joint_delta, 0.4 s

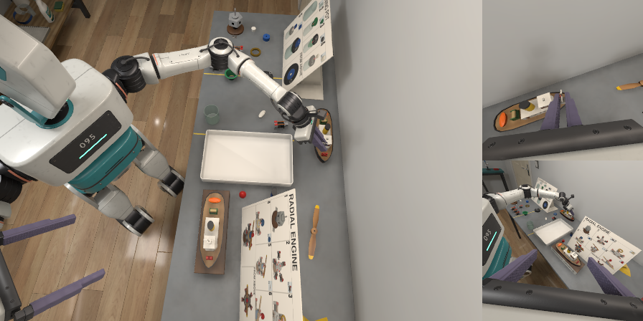R joints 89 49 -29 99 -63 101 -11, 409 -167 433, 20 73 -65, 97 -24 2, 128. L joints 85 61 -86 69 -114 54 36, 673 539 108, 60 22 -77, 35 -94 1, 13. Torso joints 285. Base. Camera 696 -9 1004, -24 32 -92, 79 61 1

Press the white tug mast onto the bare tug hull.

R500500500499500500500500 L517482506426461540557487 B500500500
